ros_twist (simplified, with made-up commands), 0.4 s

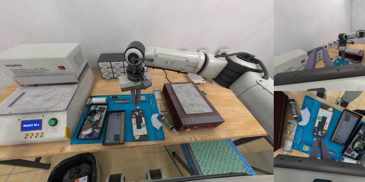R 443 -27 95, 1 0 -100, -19 98 0, 9. L 377 345 355, 73 -68 1, -68 -73 0, 24. Base. Head -5 46. Camera 150 -7 480, 69 -6 -72, -9 -100 0

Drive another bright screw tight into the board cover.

right_twist: {linear: {x: 0.000, y: 0.000, z: -0.006}, angular: {x: 0.00, y: 0.00, z: 0.00}}
right_gripper: {position: 0.000}
left_twist: {linear: {x: 0.000, y: 0.000, z: 0.000}, angular: {x: 0.00, y: 0.00, z: 0.00}}
left_gripper: {position: 0.024}
cmd_vel: {linear: {x: 0.000, y: 0.000}, angular: {z: 0.000}}
head: {pan: 0.00, tilt: 0.00}
